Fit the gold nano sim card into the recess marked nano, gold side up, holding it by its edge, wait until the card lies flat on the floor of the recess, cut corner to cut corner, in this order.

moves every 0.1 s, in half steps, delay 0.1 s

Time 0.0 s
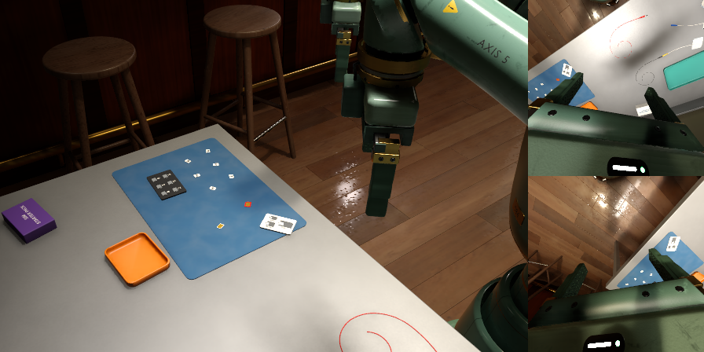C537 R538606477500600500487500401110e587557531 L532589368500600500487500401110e582558320

hold
R500504500 L500504500
R500514500e497510500 L500514500e500506500
R500528500e494522503 L499528501e500516500
R499540501e490536507 L499540501e497528497
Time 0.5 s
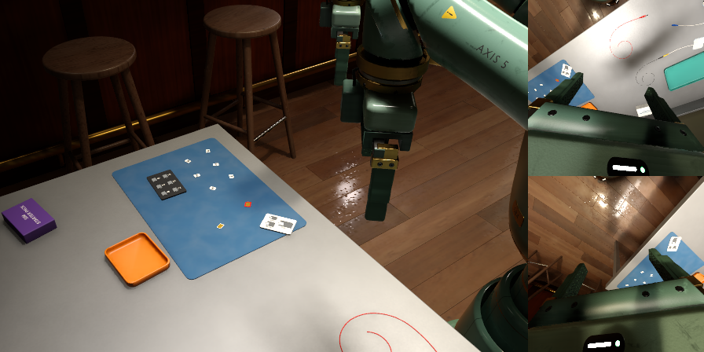C537 R538610477500600500487500401110e586560531 L532593368500600500488500401110e582560320

R499550501499500499500e488542508 L497550500499500499500e497534494
R500552500e487544509 L500552500e499532496
R500548500e487546509 L501548501501500499500e502528496
R500540500e488542508 L501540501e504522499
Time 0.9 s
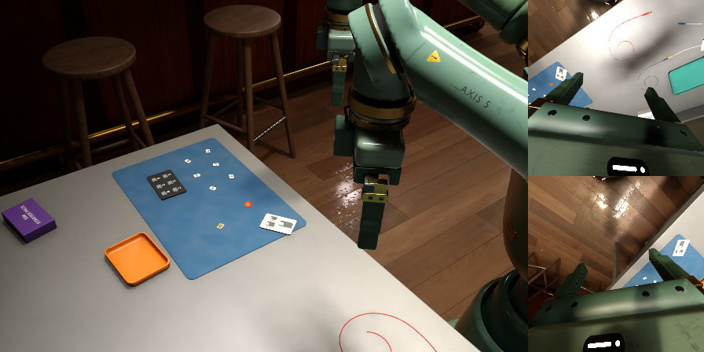C537 R537621477501600499487499401110e583570533 L531604369500600500488500401110e582567319

R503542500e487544509 L503542500e508514500
R503542500501500499500e485544508 L500546500e506514503
R500540500e487540506 L496546501500500497500e498520504
R500536500e488538508 L499540501499500499500e503516506
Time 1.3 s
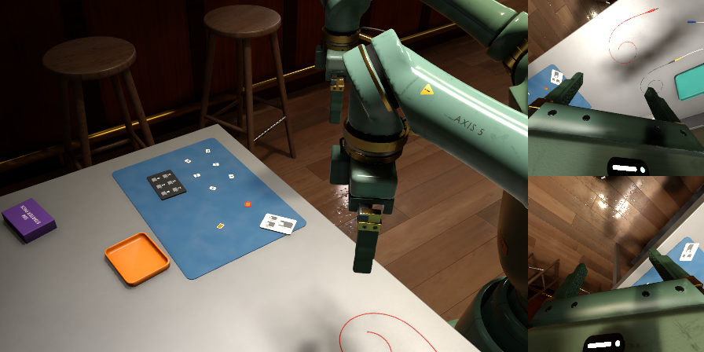C537 R537631477501600500487500401110e580579535 L531614369501600500488500401110e583571319

R503538500e488540511 L500540500e507516505
R503540500e488544511 L496548501501500499500e496528504
R501538499e487542509 L487554501500500494500e481540503
R501538499e488540511 L483560502499500493500e474546504
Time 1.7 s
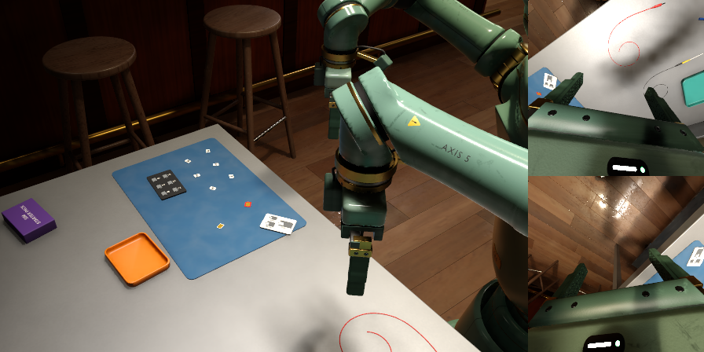C537 R537639477501600500487500401110e578588537 L529625369503600500488500401110e582577320

R503534500e488540511 L484558504e473548503
R504528502500500503500e490536509 L489546502499500496500e477544502
R503514500e494524508 L494528500e486532502
R504502499
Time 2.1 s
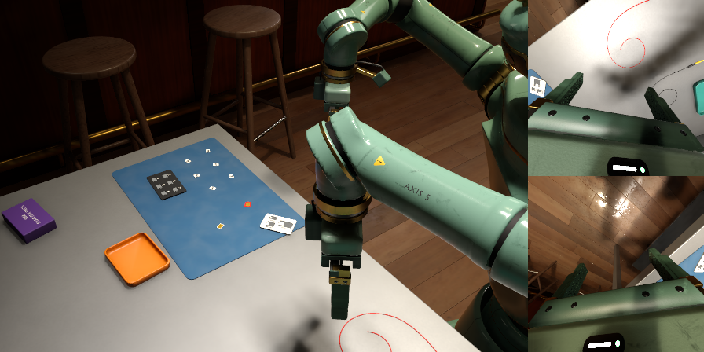C537 R537645477500600500487500401110e576596539 L526635369506600499488500401110e577586321

hold
hold
hold
hold
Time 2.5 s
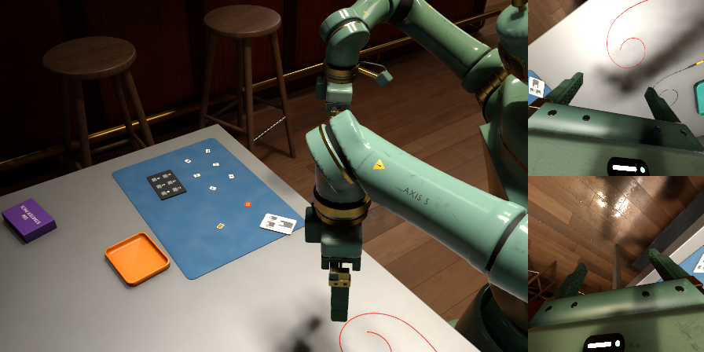C537 R538645477500600500487500401110e576595539 L527635369506600499488500401110e577586321

L491502511503498500460e487506506
L479502525503494500460e474510513
R501500501 L463504539501488504460e458512525
L452504554500480506460e446516536
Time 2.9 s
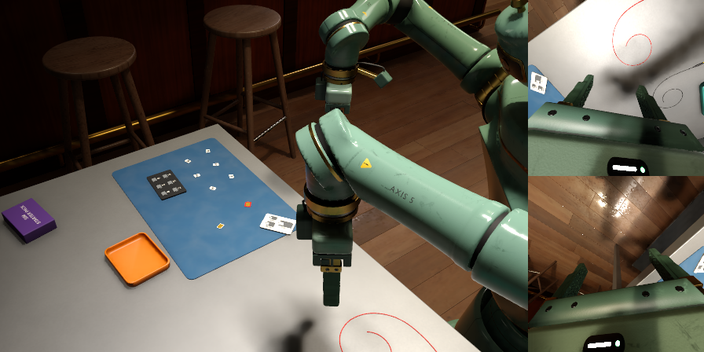C537 R538645477500600500487500401110e576595539 L522636374505600500492501400068e572588324

L440506568500472508460e437518550
L430510577499464511474e436510566
L427510580499458514500e446500574
L430508580498454515500e448502580
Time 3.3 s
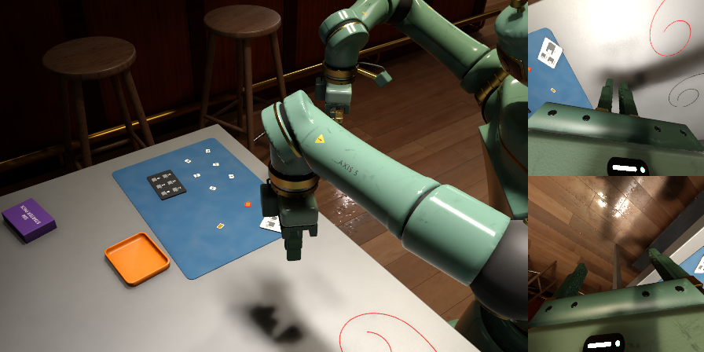C537 R538645477500600500487500401110e576596539 L507638390499600500518500402013e559589338

L434510576497452514500e454504583
L436514572495450515500
L437514571492446515500
L440514568491444517500e470510603
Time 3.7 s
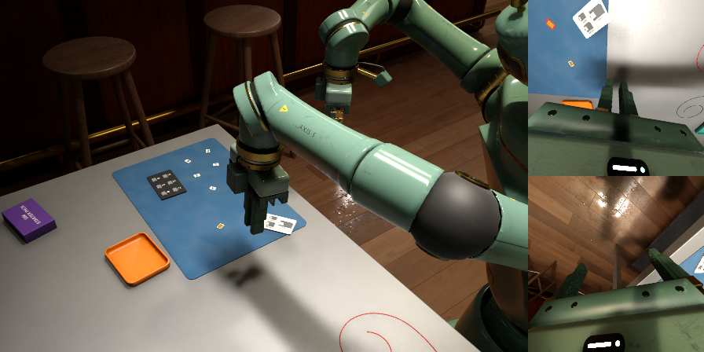C537 R538645477500600500487500401110e576595539 L493640406490599493553499415013e550589358

L443518563489444515500e474524605
L448522558488446514500e474538613
L457524550487450512500e484546610
L468526540490458509500e490550596
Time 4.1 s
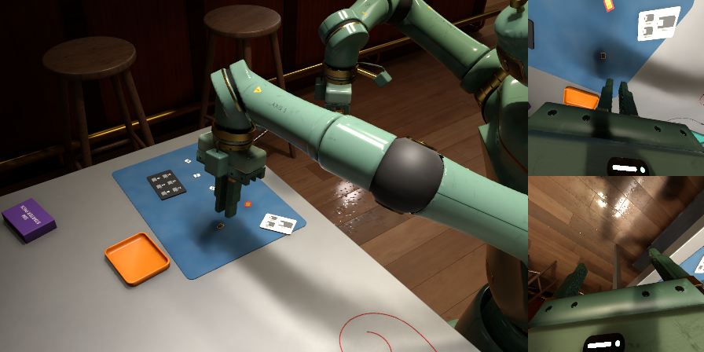C537 R538645477500600500487500401110e576596539 L482645419487597480582499443013e545597383

L479528525493474507500e497542562
L490524512497488506500e496524531
L496514504e497512508
hold
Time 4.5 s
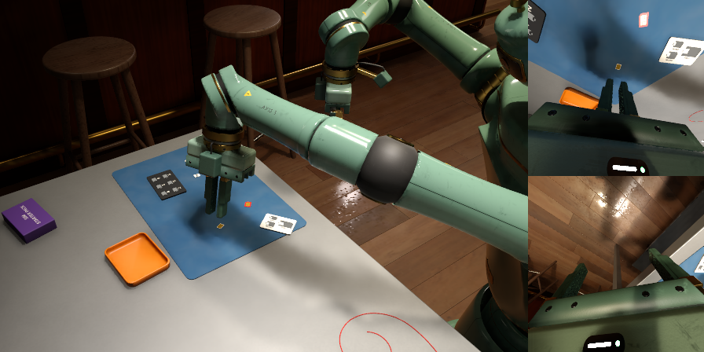C537 R538645477500600500487500401110e576595539 L480650423487596476589500454013e544604392

hold
L501498501500500500500
hold
hold
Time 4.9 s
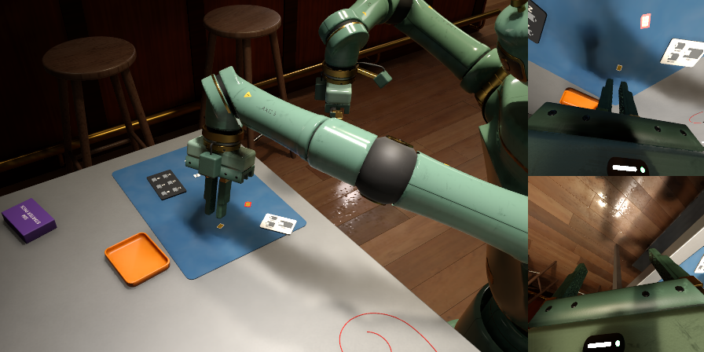C537 R538645477500600500487500401110e576596539 L479650423487596475589500454013e544604392

hold
hold
L501498499
L503496497
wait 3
L501506501
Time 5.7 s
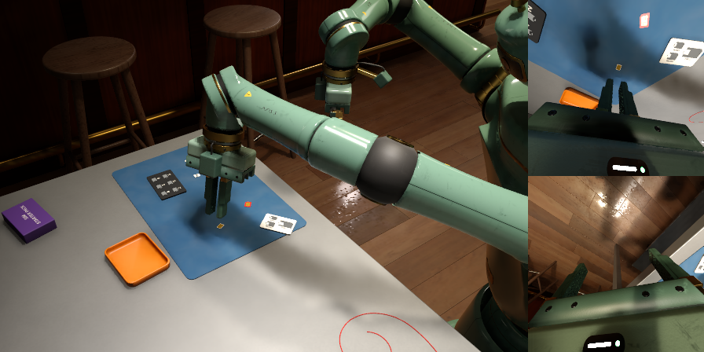C537 R538645477500600500487500401110e576596539 L480650423487596475589500454013e544604391

L504516502500502500500
L504526502500504500500
L504530502500506500500
L503526503
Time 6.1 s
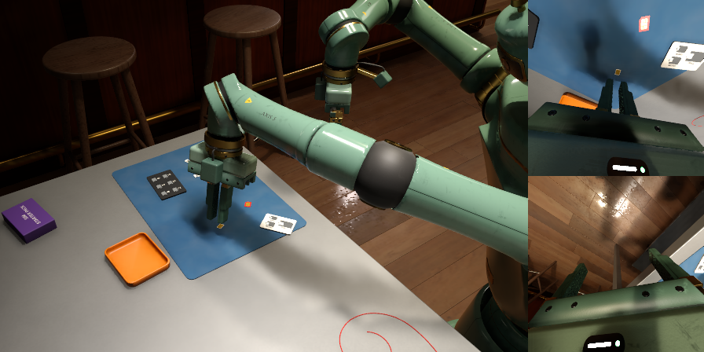C537 R538645477500600500487500401110e576596539 L480656423487596476588500452013e543605389

L503516503
L503508500
L501502499500502500500
hold
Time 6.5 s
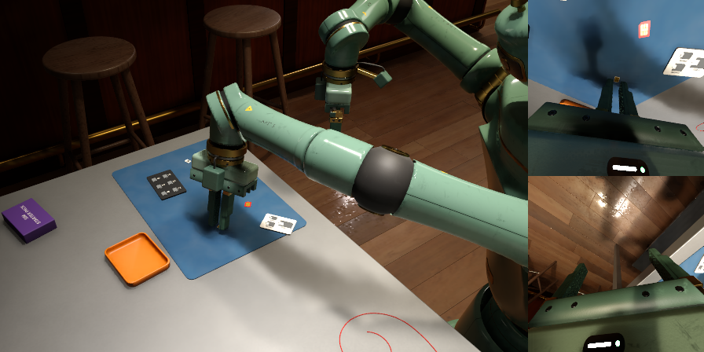C537 R538645477500600500487500401110e576596539 L480658423487596476587500451013e542606389

hold
L501502501501500501500
L501506501
L500506500
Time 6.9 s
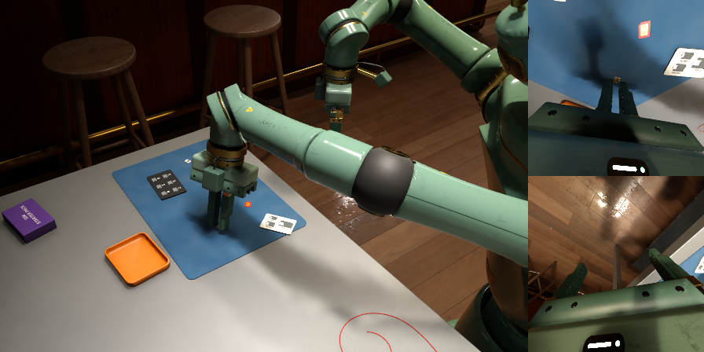C537 R538645477500600500487500401110e576596539 L480659423486596476587501450013e542606388

L501506499
L501508499
L501510499
L501510499500500500500
hold
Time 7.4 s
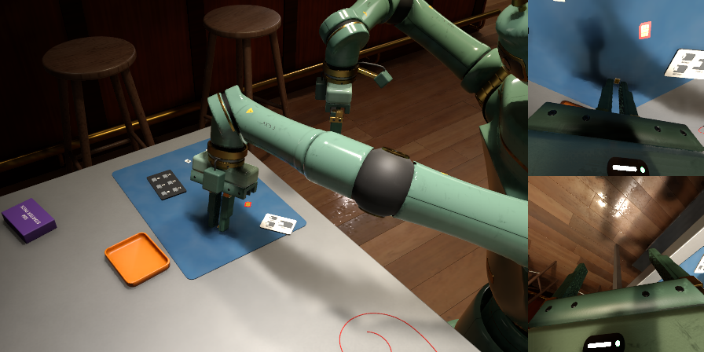C537 R538645478500600500487500401110e576596539 L480659423485596476587501451012e542606388

hold
L500504500
L499498499
hold
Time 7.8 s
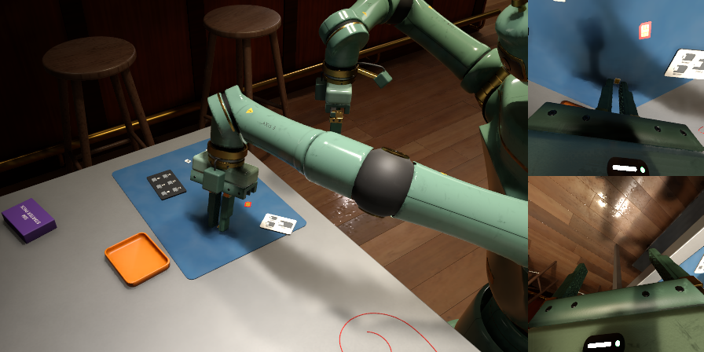C537 R538645477500600500487500401110e576596539 L480659423486596476587501451013e542606388

L501502499
L503506500
L503510500
hold
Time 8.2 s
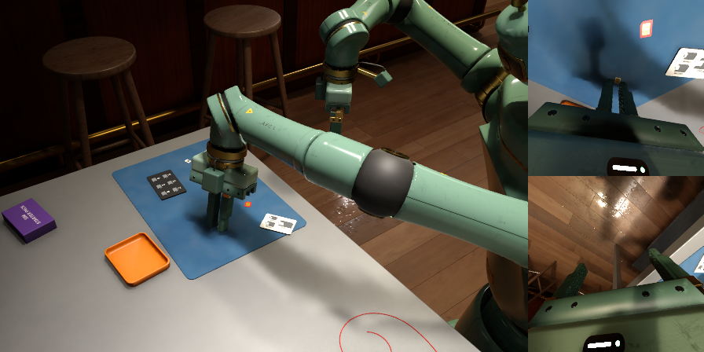C537 R538645477500600500487500401110e576595539 L480659423485596476587501451012e542606388

hold
L503510500499500499497
hold
hold
hold
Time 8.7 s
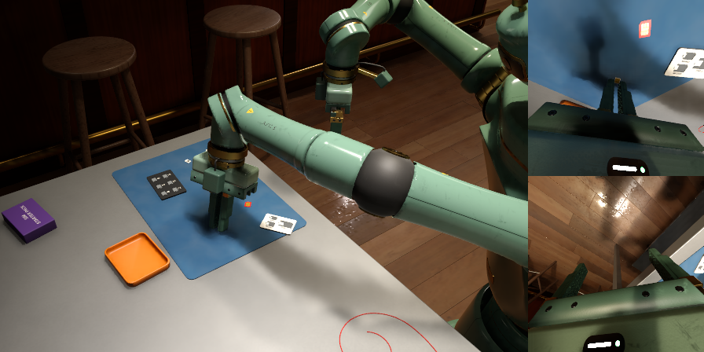C537 R538645477500600500487500401110e576596539 L480659423485596476587501451009e542606388

hold
hold
L500510500490500507500
L500510500478498512500
L500508503474498513500
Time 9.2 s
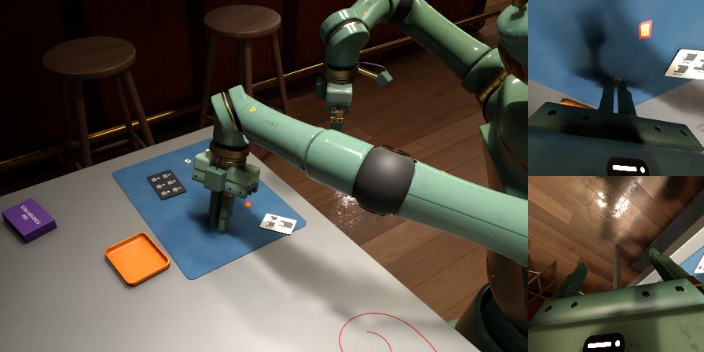C537 R538645477500600500487500401110e576596539 L480659423481593468587501451009e543606391

L500508503477500513500
L500508500485502508500
L500506500
L500504500500500500500
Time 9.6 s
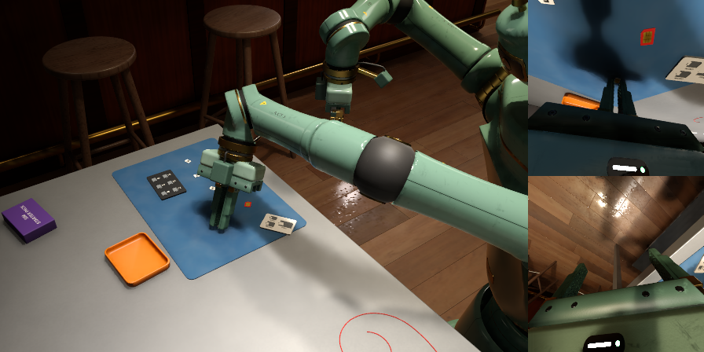C537 R538645478500600500487500401110e576596539 L480658423476587457587500451009e544606395

L500502500
L500498500
L500496500
L500490500
L501484499
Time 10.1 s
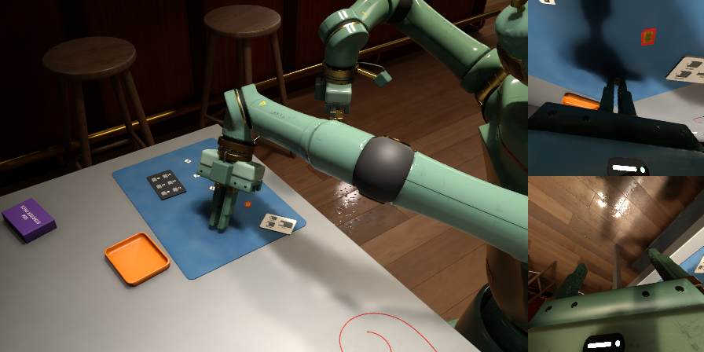C537 R538645477500600500487500401110e576596539 L480658423476587458587500451009e544605395

hold
hold
hold
hold
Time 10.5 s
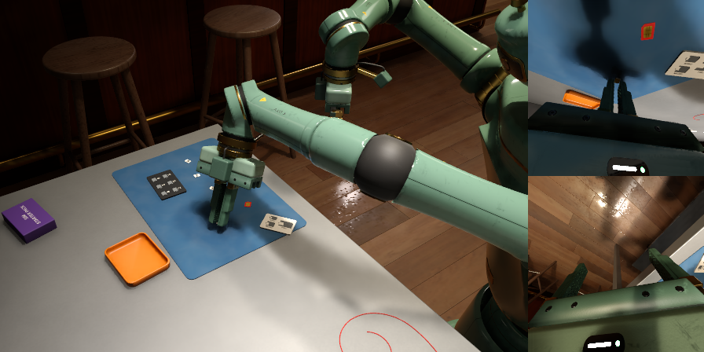C537 R538645477500600500487500401110e576595539 L480656423476587458587501451009e544605394

L503496500500504500500
L503494500501510499500
L501494501503522497500
L503496503503532497500
L506494503503542497500e499478449
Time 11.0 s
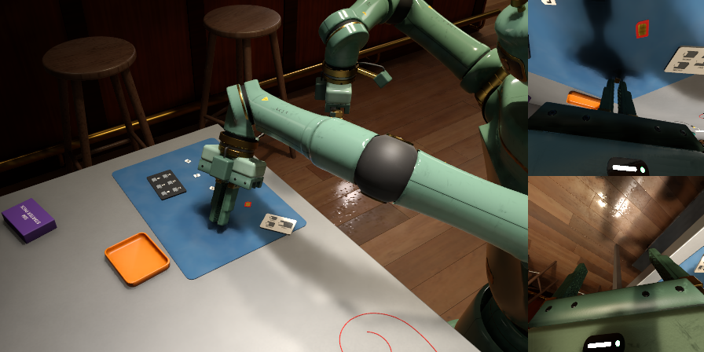C537 R538645477500600500487500401110e576596539 L480656424472588462581500441009e544603389

L506494503506548497500
L507496505504550496500
L507496505504550496500
L507496505504550496500
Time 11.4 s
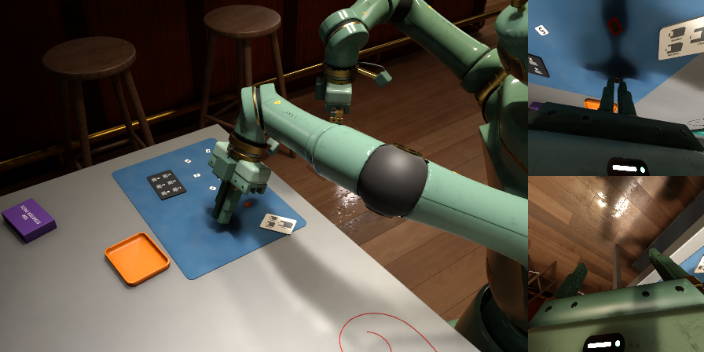C537 R538645477500600500487500401110e576596539 L481655425463590476555500416009e543600377

L508496503503550494500
L510498505503550494500
L508498506502550496500
L508498506502550496500
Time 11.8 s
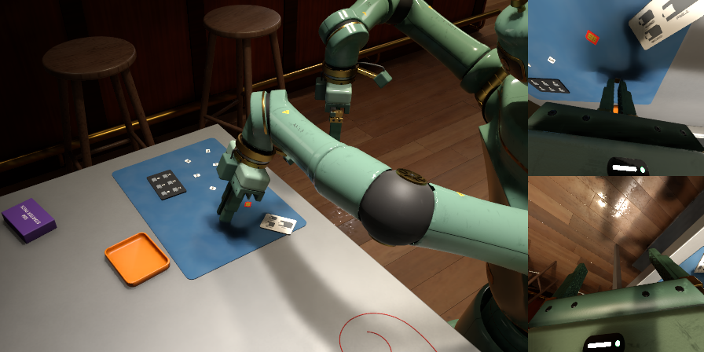C537 R538645477500600500487500401110e576596539 L483655426460592493519500402009e542603366

L510498505500548494500
L510498505500550494500
L511498506500550494500
L513498505499550496500
